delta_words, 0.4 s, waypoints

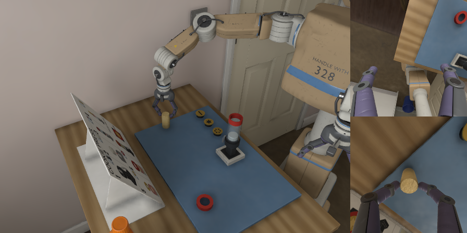R -60 882 1038, 0 100 0, 97 0 -26, 37, tips 0 -26 146, 0 28 147. L 417 650 527, 0 100 0, -76 0 65, 126, tips 0 75 146, 0 -74 147. Base. Camera 978, -1 65 76, 100 2 0

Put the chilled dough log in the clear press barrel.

R up 3 close 18t500505498i500495500 L right 0 tipaway 0
